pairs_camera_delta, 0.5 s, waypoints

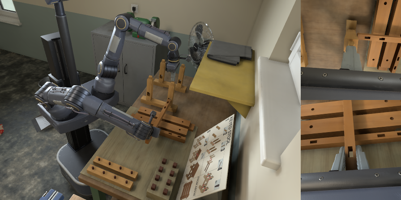R 16 165 1138, 24 12 96, 92 28 -27, 20. L 141 -131 1270, 4 80 59, -38 56 -73, 0. Base. Camera 928, 5 -78 -62

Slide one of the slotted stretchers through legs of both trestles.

R: position x=+4 y=-7 z=+9 rotation rx=+0.3 ry=-0.2 rz=+0.1 grip=-20 | L: position x=-1 y=+10 z=+8 rotation rx=+0.0 ry=+0.1 rz=+0.0 | base forward=+0 left=+0 turn_left=+0.0
